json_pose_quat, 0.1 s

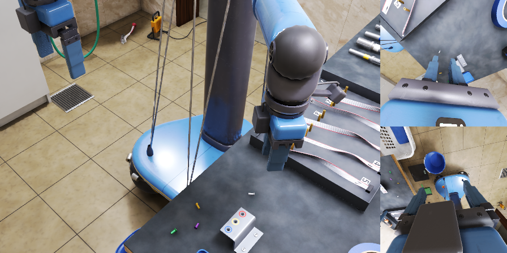R 528 64 246, 0 0 -100, 0 -100 0, 94. L 372 458 135, -1 0 -100, 70 72 0, 28. Camera 806 641 645, -54 -48 -70, -67 75 0
{"right": {"position": [0.528, 0.064, 0.246], "rotation": [0.000, 1.000, 0.000, 0.000], "gripper": 0.094}, "left": {"position": [0.372, 0.458, 0.135], "rotation": [0.003, -0.376, -0.927, 0.001], "gripper": 0.028}}

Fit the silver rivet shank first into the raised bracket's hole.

{"right": {"position": [0.528, 0.065, 0.246]}, "left": {"position": [0.370, 0.450, 0.092], "rotation": [-0.003, -0.443, -0.896, -0.001]}}
